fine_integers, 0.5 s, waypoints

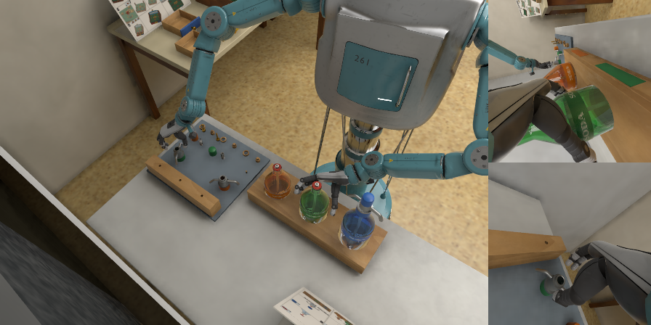R 422 -605 833, 0 -2 -100, 46 -89 2, 57, tips 15 11 124, 23 83 125, 6 83 125. L 416 -32 852, 81 -14 -57, 16 99 0, 96, tips 16 20 119, 21 -113 120, 4 -114 121. Base. Camera 970 132 1896, -46 -35 -82, -50 86 -9
42176,-60456,83341,30342,7417,11,5718,1507,1081,12419,2349,8267,12522,612,8331,12514,41619,-3236,85168,1791,21728,-955,9600,1551,1955,11948,2144,-11272,12037,440,-11357,12134,0,0,0

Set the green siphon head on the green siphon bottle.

42184,-60391,77171,30405,7107,16,5750,1516,1014,12420,2350,8236,12522,616,8292,12511,41616,-3255,85183,1793,21724,-959,9598,1557,1952,11951,2150,-11282,12015,447,-11316,12148,-21,-19,-1
